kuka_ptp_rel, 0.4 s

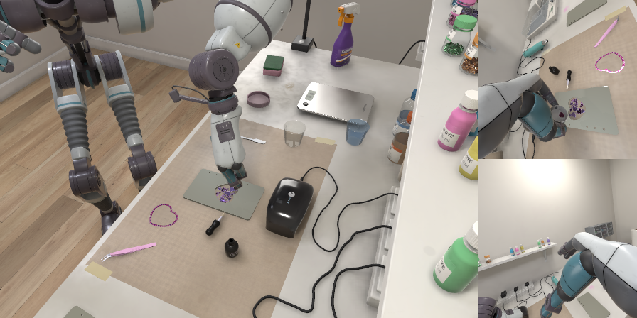R joints 96 35 -22 139 -128 84 -97, 614 -25 440, 29 76 -58, 92 -6 38, 119, tips 21 -14 152, 30 130 154, 6 130 155. L joints -8 125 31 127 68 -56 56, 639 313 71, -16 28 -95, -96 18 21, 24, tips 22 -28 153, 22 -88 154, 9 -56 78. Torso joints 287. Camera 1212 105 700, -67 25 -69, 35 94 0

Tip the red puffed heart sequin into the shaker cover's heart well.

R: PTP_REL {A1 0.21, A2 -0.08, A3 -0.08, A4 -0.02, A5 -0.01, A6 0.14, A7 0.07}
L: PTP_REL {A1 -4.75, A2 9.61, A3 0.54, A4 2.50, A5 -10.16, A6 -10.01, A7 7.84}
L: GRIP(8.5)
